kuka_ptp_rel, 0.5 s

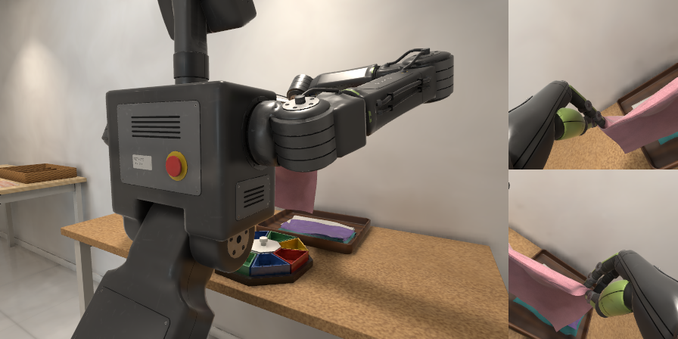R joints 113 31 -95 116 -118 78 -93, 497 -41 310, 21 7 -98, 98 6 21, 0, tips 15 44 122, 24 57 125, 3 57 124, -10 43 56, -22 42 51. L joints 65 35 -36 124 41 -106 53, 498 152 310, 24 -8 -97, -97 1 -24, 0, tips 10 -53 122, 24 -45 124, 6 -66 123, -10 -43 56, -22 -42 51. Torso joints 415. Base. Camera -404 -407 386, 84 53 -14, 53 -85 1

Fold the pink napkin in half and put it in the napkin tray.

R: PTP_REL {A1 0.06, A2 -0.07, A3 0.03, A4 0.08, A5 0.02, A6 0.11, A7 0.11}
L: PTP_REL {A1 -0.04, A2 0.09, A3 0.10, A4 0.15, A5 0.08, A6 -0.05, A7 0.03}
SET_base({forward 28.9, left -60.4, turn_left 0.00})
